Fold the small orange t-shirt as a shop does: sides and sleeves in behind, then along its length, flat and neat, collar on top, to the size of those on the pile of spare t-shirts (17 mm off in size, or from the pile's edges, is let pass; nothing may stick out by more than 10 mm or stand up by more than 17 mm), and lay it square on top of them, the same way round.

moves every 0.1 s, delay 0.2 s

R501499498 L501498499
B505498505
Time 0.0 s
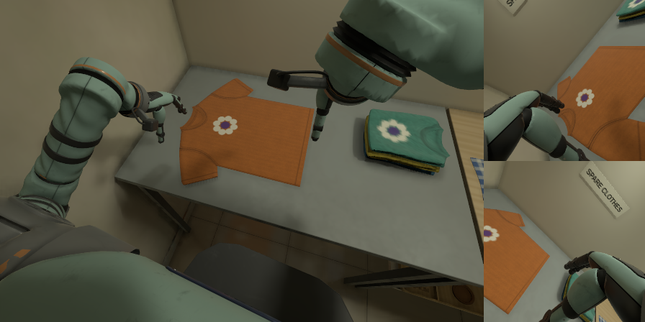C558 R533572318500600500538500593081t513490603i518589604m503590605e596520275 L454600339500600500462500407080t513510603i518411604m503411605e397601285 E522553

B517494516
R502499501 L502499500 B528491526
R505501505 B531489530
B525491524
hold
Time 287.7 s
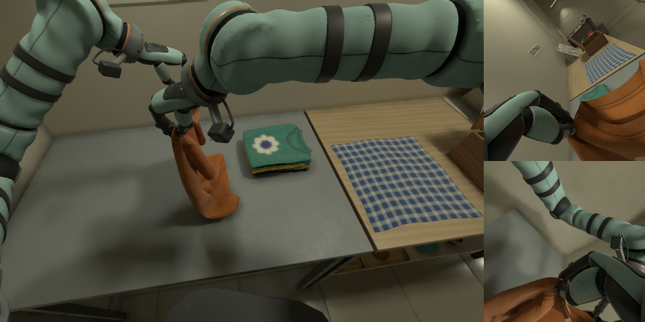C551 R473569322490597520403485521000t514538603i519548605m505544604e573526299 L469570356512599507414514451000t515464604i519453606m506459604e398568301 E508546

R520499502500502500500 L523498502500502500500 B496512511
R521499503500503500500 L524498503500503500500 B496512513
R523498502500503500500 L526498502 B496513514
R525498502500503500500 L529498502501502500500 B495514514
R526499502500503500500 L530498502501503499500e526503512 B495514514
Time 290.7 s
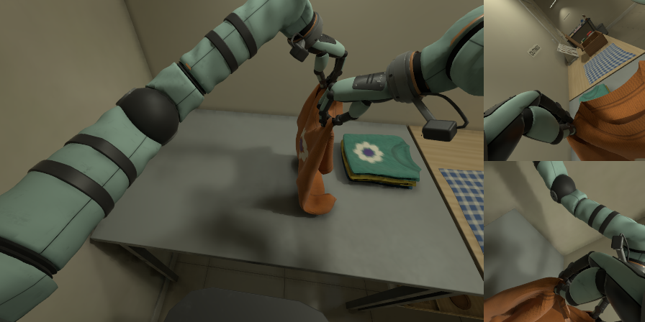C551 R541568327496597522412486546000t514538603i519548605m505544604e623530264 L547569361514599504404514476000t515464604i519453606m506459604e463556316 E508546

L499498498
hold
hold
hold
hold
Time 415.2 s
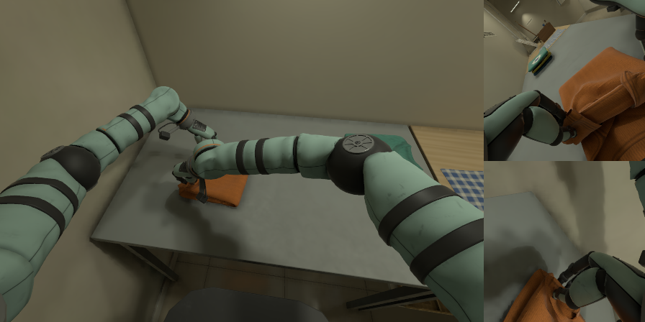C552 R460638339502598518406495533002t513532604i518547605m500546605e544566299 L470637371500600500400500503001t513467605i517453606m503453606e421581308 E508546

L501498498
hold
hold
L502499499
R503498498 L503499499
hold
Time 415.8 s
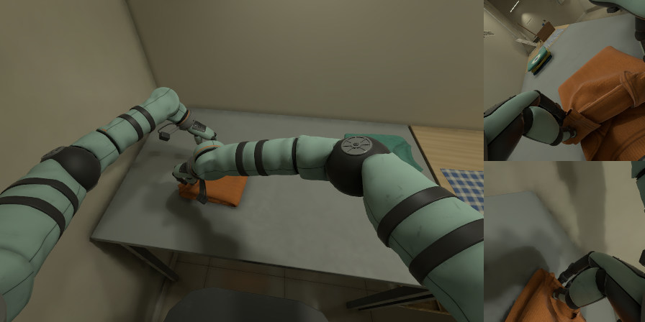C552 R460638339502598518406495533002t513532604i518547605m500546605e544566299 L470638371500600500400500503001t513467605i517453606m503453606e421581308 E508546

hold
hold
hold
R500501499t505534481i498477488m504488494 L500501498
R500504499t503524489i499484493m503492496 L500504498t501489496i500508497m500504498
R500505498t501508498i500495498m502498499 L500505498t500497499i500502499m500501499
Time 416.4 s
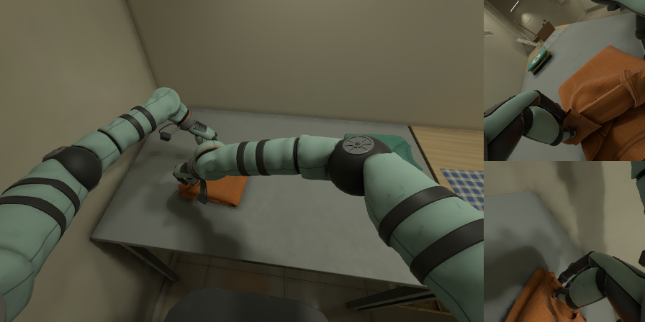C552 R460638339502598519406495533002t513532604i518547605m501546605e544567299 L471638371500600500400500503001t513467605i517453606m503453606e421581308 E508546

R501504498500501501500t499498500i499501500m499502500 L500505498t499502500i500499500m500499500
R501503498i499502500 L500504498t499503500i500498500m500498500
R500503498t499498500i499502500m500502500 L500502499i500498499
Rt500497500i500503500m500503500 L500500499t499504499i500496499m500496499
Rt500497500i500503500m500504499 Lt499502499i500498499m500498499
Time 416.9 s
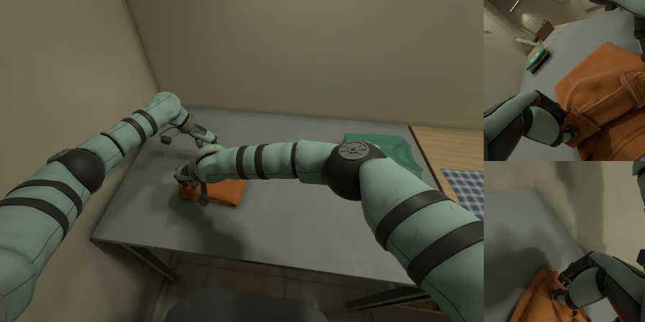C552 R460641339501598518406495534008t513529605i518549605m504549606e543569298 L470641371500600500400500503006t513470605i518452606m503451606e423583308 E508546

Rt500494500i500504500m500505500 Lt499506499i500495500m500496500
R501499499t500498500i500502500m500502500 L500498498t500503500i500497500
Rt500496500i500504500m500504500 Lt500505500i500494500m500495500
Rt500498500i500502500m500502500 Li500497500
Rt500494500i500506500m500505500 Lt500505500i500494500m500494500
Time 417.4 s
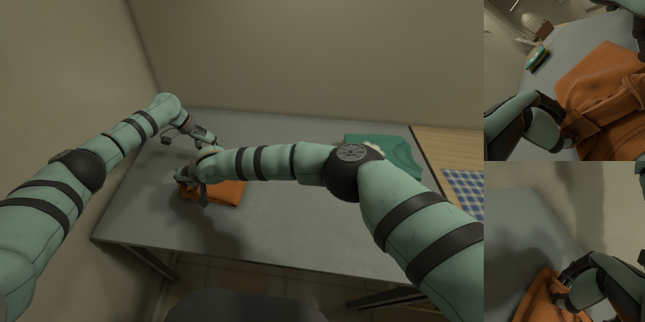C552 R459642339501598518406495534017t512525605i518554605m504554605e543569298 L470642371500600500400500503016t512475604i518447605m503447605e422583308 E508546

R501498498500500499500t500498500i500502500m500502500 Lt500503500i500497500m500497500
Rt500494500i500506500m500506500 Lt500506500i500494500m500494500
Rt500498500i500502500m500502500 L500499499t500503500i500497500m500498500
R500498499t500493500i500507500m500507500 Lt500507500i500494500m500494500
Rt500498500i500501500m500501500 Lt501503500i500498500m500498500
